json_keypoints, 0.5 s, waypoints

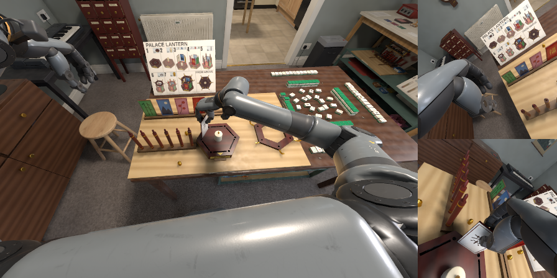R 534 -48 152, 3 7 -100, 51 86 7, 11, tips 17 33 123, 25 60 125, 6 61 125, -13 40 66. L 499 281 406, 0 0 -100, -100 0 0, 24, tips 17 -27 124, 25 -67 124, 6 -67 124, -13 -40 67. Base. Head -8 58. Camera 119 -10 647, 53 -8 -84, -14 -99 0
{"right": {"points": [530.4, -56.7, 272.1, 525.6, -61.8, 151.4, 541.5, -35.2, 153.6], "thumb": [17.0, 33.1, 123.3], "index": [24.7, 60.3, 124.9], "middle": [5.6, 60.9, 125.0], "ring": [-13.1, 40.0, 66.2]}, "left": {"points": [499.5, 281.1, 526.4, 477.4, 281.1, 406.4, 521.3, 281.1, 406.3], "thumb": [17.3, -26.7, 123.6], "index": [25.3, -67.0, 124.5], "middle": [5.6, -67.1, 124.2], "ring": [-13.1, -40.2, 66.8]}, "base": [0.0, 0.0, 0.000], "head": [-0.145, 1.006]}

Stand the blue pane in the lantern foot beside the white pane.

{"right": {"points": [530.5, -56.6, 279.1, 525.8, -61.7, 158.3, 541.6, -35.2, 160.5], "thumb": [16.9, 33.2, 123.3], "index": [24.3, 60.4, 124.9], "middle": [5.6, 61.2, 125.1], "ring": [-13.3, 40.1, 66.2]}, "left": {"points": [499.4, 281.1, 526.4, 477.3, 281.0, 406.4, 521.3, 281.0, 406.4], "thumb": [17.2, -27.4, 122.9], "index": [25.2, -67.3, 124.5], "middle": [5.6, -67.3, 124.2], "ring": [-13.1, -40.2, 66.2]}, "base": [-0.3, 0.0, 0.000]}
